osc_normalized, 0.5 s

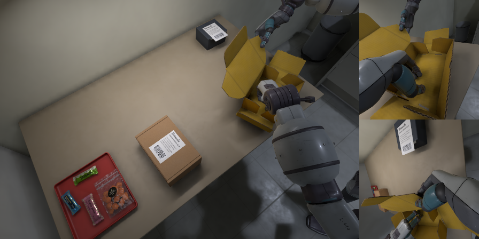R 831 -334 126, -5 99 -11, 51 -7 -86, 0, tips 20 49 153, 29 64 153, 5 69 154. L 725 -125 23, -14 -9 -99, -50 87 -1, 28, tips 23 -32 153, 30 -81 155, 6 -80 152. Base. Camera 846 435 776, 22 -40 -89, -91 -41 -4

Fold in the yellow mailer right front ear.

[0.010, -0.003, -0.020, 0.014, 0.086, 0.005, 1.00, 0.000, 0.000, 0.000, 0.000, 0.000, 0.000, 0.000, 0.000, 0.000, 0.000, 0.000, 0.000, 0.000, 0.000, 0.000, 0.60, 0.000, -0.025, -0.006, 0.000, 0.016, -0.005, 0.000, 0.000, 0.000, 0.000, 0.000, 0.000]
